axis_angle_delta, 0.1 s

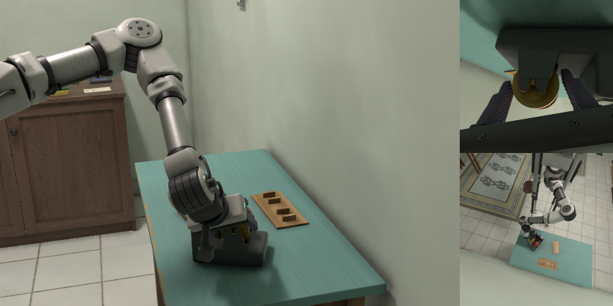R 711 -31 74, 50 54 -68, -86 41 -30, 68. Camera 433 -993 608, 25 90 -35, 96 -28 -3

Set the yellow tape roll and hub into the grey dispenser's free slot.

position: -0.4 -0.4 0.4
